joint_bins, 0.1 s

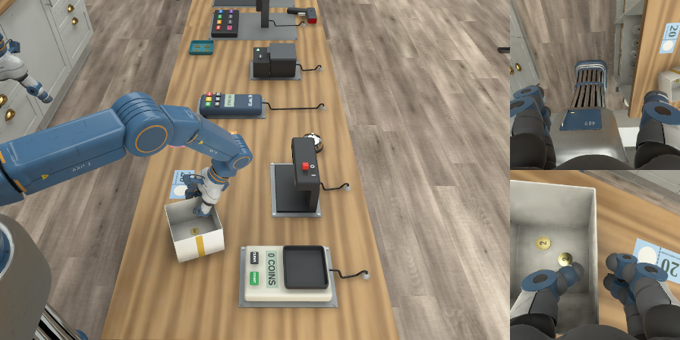R joints 52 67 -6 57 10 69 -77, 361 -499 76, -6 54 -84, 96 27 11, 24, tips 0 -24 115, 15 22 117, -15 22 117. L joints -42 43 -11 91 -11 58 130, 441 -78 384, 0 0 -100, 0 -100 0, 115, tips 0 72 116, 15 -71 117, -15 -71 117. Torso joints 436. Camera -382 -671 964, 70 1 -71, 0 -100 0

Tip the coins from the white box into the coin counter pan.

128 128 128 128 128 128 128 44 128 128 128 128 127 128 128 127 128 128 128 128 128 128 128 128 255 128 128 128 128 128 128 128 128 128 128
